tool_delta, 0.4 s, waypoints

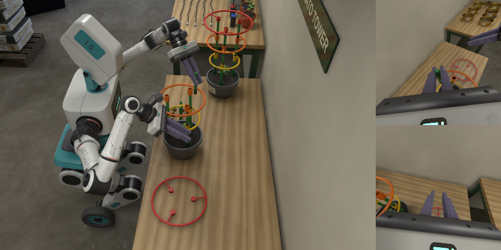R -9 912 796, 77 64 -1, -1 0 -100, 25. L 39 846 1045, 43 69 -58, -80 0 -60, 13. Base. Camera 1333, 0 73 68, 100 1 0

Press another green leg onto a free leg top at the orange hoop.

R500500500 L502513503500500500487 B500500500
